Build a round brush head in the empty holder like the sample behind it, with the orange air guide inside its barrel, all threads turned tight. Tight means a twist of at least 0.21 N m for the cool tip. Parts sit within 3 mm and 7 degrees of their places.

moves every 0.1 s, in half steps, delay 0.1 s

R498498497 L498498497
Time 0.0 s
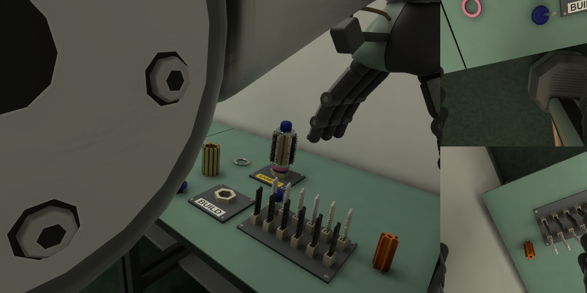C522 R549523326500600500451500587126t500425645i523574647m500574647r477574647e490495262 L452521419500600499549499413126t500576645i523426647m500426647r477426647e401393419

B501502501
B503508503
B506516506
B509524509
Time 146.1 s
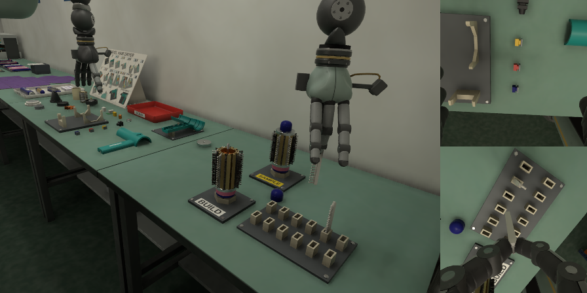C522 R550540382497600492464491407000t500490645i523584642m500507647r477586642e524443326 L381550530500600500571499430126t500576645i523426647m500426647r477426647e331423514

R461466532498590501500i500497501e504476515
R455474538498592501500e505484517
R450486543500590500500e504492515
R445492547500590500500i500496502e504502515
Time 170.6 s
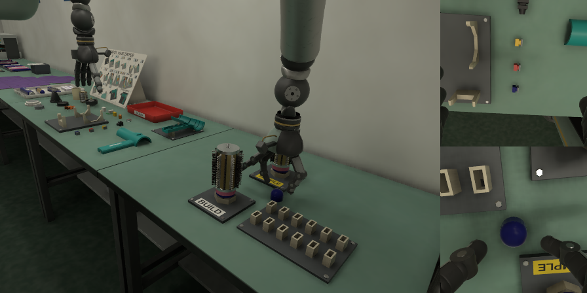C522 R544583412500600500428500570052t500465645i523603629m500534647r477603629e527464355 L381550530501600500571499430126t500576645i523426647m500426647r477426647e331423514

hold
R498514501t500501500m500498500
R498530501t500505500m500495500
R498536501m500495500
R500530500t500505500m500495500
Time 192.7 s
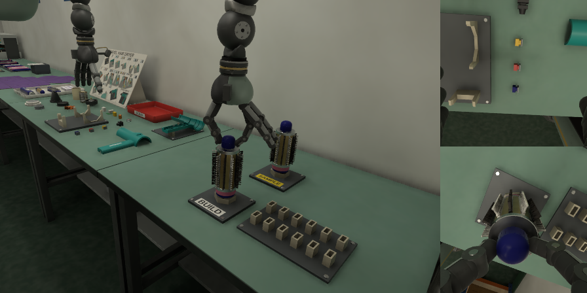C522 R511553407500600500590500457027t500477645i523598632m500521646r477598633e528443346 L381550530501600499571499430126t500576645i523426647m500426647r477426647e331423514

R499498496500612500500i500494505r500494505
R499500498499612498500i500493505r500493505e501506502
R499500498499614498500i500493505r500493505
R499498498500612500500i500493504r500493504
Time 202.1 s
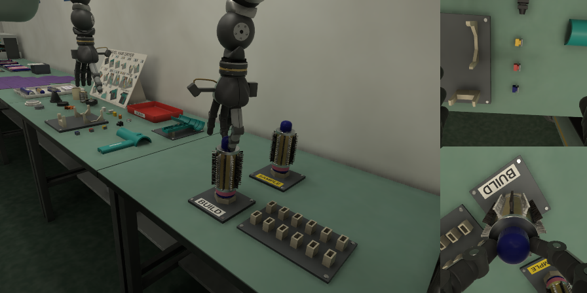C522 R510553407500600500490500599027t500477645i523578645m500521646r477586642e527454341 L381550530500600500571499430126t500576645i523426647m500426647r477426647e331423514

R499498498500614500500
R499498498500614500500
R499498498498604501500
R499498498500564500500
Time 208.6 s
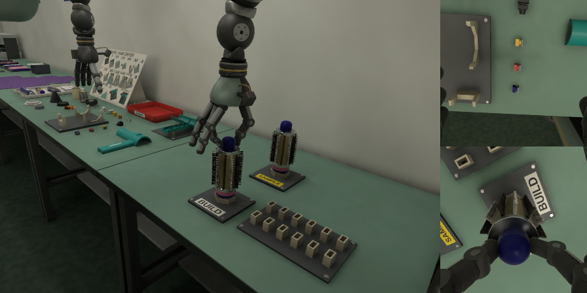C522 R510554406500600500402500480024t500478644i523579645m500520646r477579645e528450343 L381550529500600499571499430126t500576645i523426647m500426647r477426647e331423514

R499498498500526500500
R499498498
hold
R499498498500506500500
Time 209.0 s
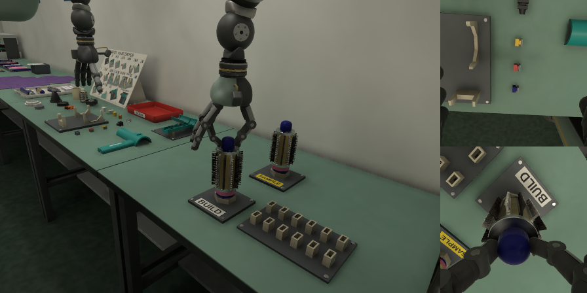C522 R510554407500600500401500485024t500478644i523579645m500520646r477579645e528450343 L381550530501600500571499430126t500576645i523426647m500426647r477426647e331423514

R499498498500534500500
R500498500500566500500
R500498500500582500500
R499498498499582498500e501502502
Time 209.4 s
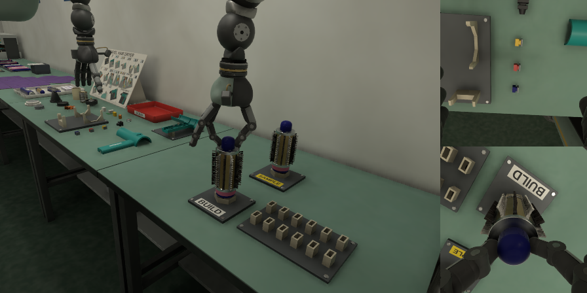C522 R510554407499600500403499524024t500478644i523579645m500520646r477579645e528452342 L381550530500600500571499430126t500576645i523426647m500426647r477426647e331423514

R499498498499566498500
R499498498500548500500
R499498498500540500500
R499498498500540500500
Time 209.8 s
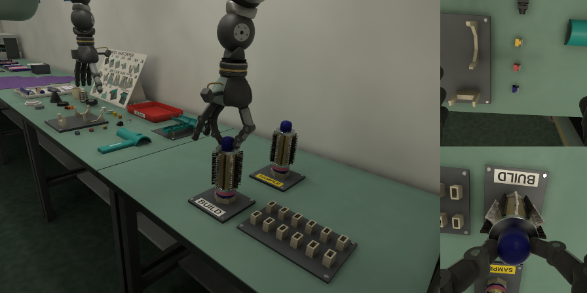C522 R510554407500600500420500560024t500478644i523579645m500520646r477579645e528452342 L381550530501600500571499430126t500576645i523426647m500426647r477426647e331423514

R499496498500540500500
R499496498499538498500
R499498498499538498500
R499496498500538500500
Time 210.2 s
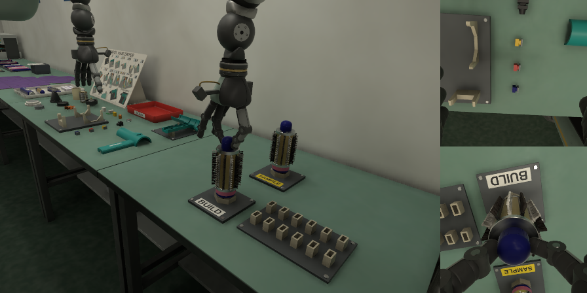C522 R510554407500600500443500582024t500478644i523579645m500520646r477579645e528453342 L381550530500600500571499430126t500576645i523426647m500426647r477426647e331423514

R499496498500530500500e501496504
R499498498500518500500
R499496498500514500500
R499496498500514500500
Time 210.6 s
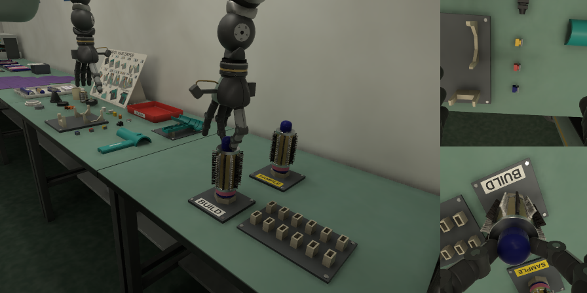C522 R510554407499600500454500589024t500478644i523579645m500520646r477579645e528453342 L381550530500600500571499430126t500576645i523426647m500426647r477426647e331423514

R499498498500500500500
hold
hold
hold
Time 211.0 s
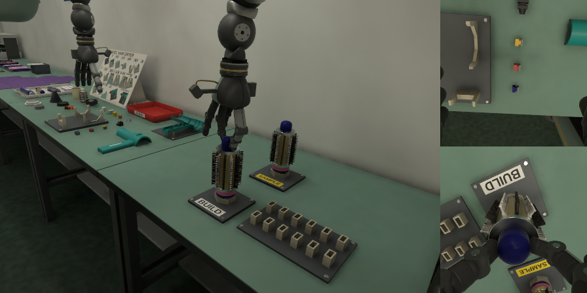C522 R510554407499600500454500589026t500478644i523578645m500521646r477578645e528453342 L381550530501600500571499430126t500576645i523426647m500426647r477426647e331423514

hold
Rt500524489i500499500m500464481r500499500
Rt500512496m500481493
Rt500499500i500501500m500499500r500501500
Ri500501500m500501500r500501500
hold
Rt500500499
Rt500499500m500501500
Rt500495500i500503499m500504500r500503499
Rt500489500i500512493m500510500r500513493
Rt500486500i500517489m500513500r500514492
Rt500487500i500515490m500512500r500512493
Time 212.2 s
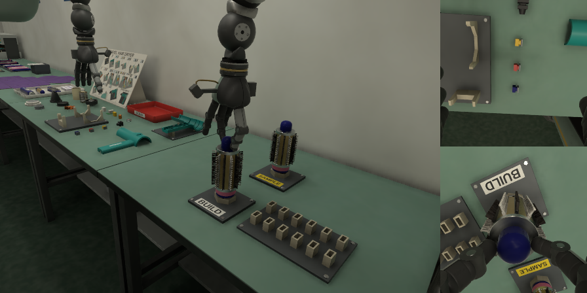C522 R510554407499600500454500589040t500471644i523585642m500528646r477586642e528453342 L381550530500600500571499430126t500576645i523426647m500426647r477426647e331423514

Ri500512491r500508494
Ri500509493r500506495
Rr500505496
hold
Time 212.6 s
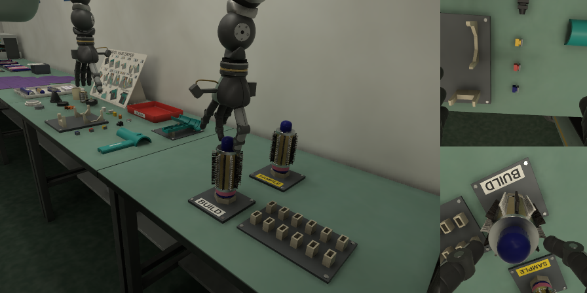C522 R510554407499600500454500589059t500461644i523600631m500538646r477594636e528453342 L381550530501600500571499430126t500576645i523426647m500426647r477426647e331423514

Rr500505496
Ri500501499r500504497
R499486498r500504496
R499466498r500504496
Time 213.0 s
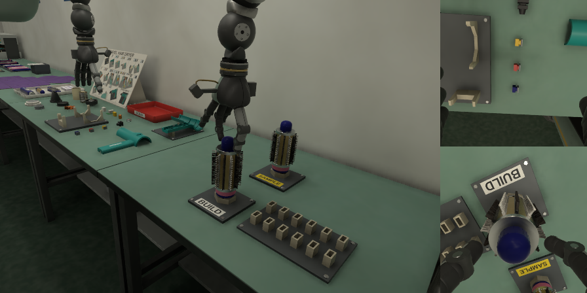C522 R510553407499600500454500589060t500460644i523602630m500538646r477599633e528453341 L381550530501600500571499430126t500576645i523426647m500426647r477426647e331423514

R499448498e501468496
R499436496r500503498e499448498
R502424485e496436485
R507414467r500504496e488436464
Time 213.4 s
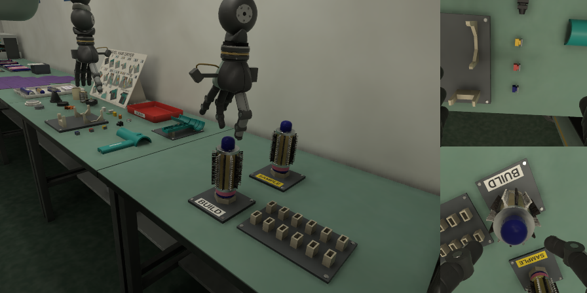C522 R511542406500600500454500589060t500460644i523603629m500538646r477600632e527443339 L381550530501600500571499430126t500576645i523426647m500426647r477426647e331423514

R512424439e480452429
R517448414r500502498
R521472398
R525484395
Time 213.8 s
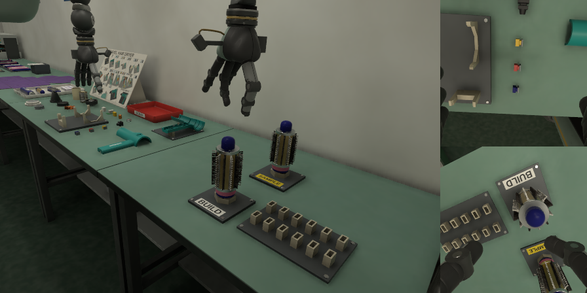C522 R514528392499600500454499589060t500460644i523603629m500538646r477602629e521439319 L381550530501600499571499430126t500576645i523426647m500426647r477426647e331423514

R521490413e460516416
R514494438e468498447
R507496467e484494471
R503498487e495498491
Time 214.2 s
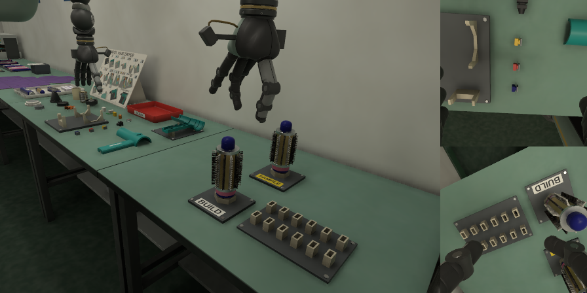C522 R518526376499600501454499589060t500460644i523603629m500538646r477603629e513442304 L381549529500600500571499430126t500576645i523426647m500426647r477426647e331423514

R499500496e501492504
Re503494503
hold
hold
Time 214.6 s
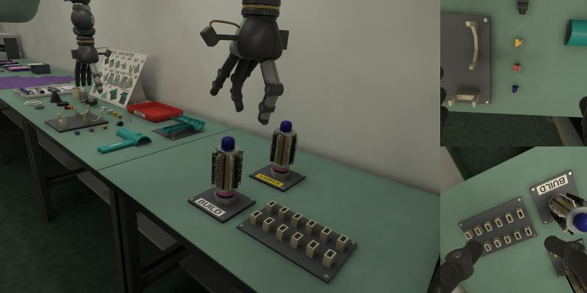C522 R518526375499600500454500589060t500460644i523603629m500538646r477603629e513441304 L381550530500600500571499430126t500576645i523426647m500426647r477426647e331423514

hold
hold
hold
hold
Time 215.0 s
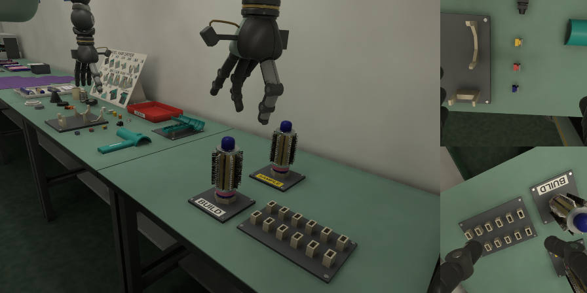C522 R518526375499600500454500589060t500460644i523603629m500538646r477603629e513441304 L381550529500600500571499430126t500576645i523426647m500426647r477426647e331423514

hold
hold
hold
hold
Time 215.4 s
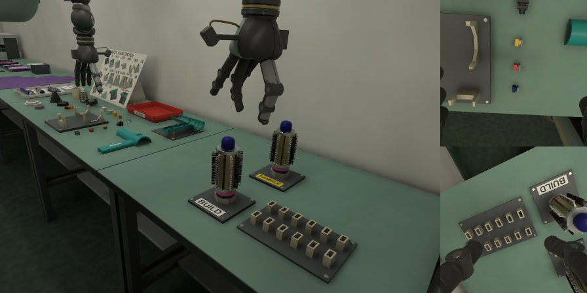C522 R518526375499600500454500589060t500460644i523603629m500538646r477603629e513441304 L381550529500600500571499430126t500576645i523426647m500426647r477426647e331423514

done
